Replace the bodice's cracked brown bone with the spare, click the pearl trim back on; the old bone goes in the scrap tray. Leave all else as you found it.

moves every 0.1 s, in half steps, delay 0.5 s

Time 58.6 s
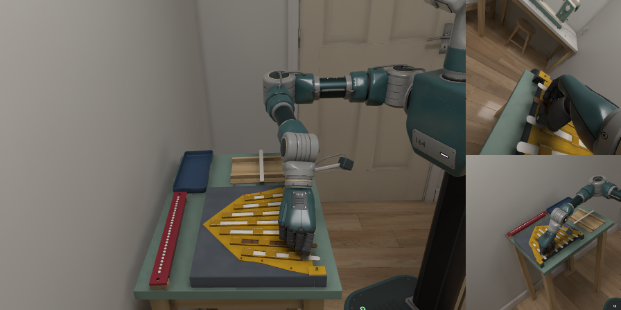C529 R531646402500600500485500401003t517533607i518560608m506543574r490540566l479539559e529592509

Rt501506497i501496497m500500497r500500497l500500497
Rt501507497i501494497
Rm500500497r500500497l501500497
Rt500507497i501493497m500500497r500500497l501501498
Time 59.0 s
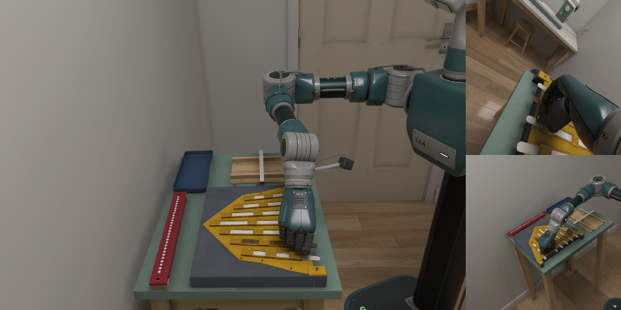C529 R531646402500600500485500401001t517533607i518556608m506543574r490540566l479539559e529592509

Rm500500497l501501498
Rm500500497r500500497l500500498
R504504500m500500497r500500497l500500498
R513502498
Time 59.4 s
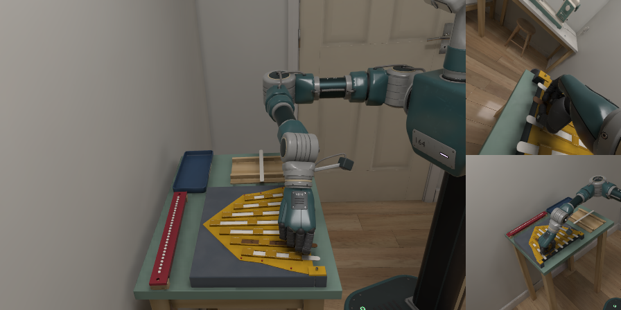C529 R530646402500600500485500401001t518534606i519557607m506543572r490540563l478539557e529592509

R525500496m500500497r500501497l500501498
R546500493
R562500489t501507496m500500497l500501498
R572500488500500500500
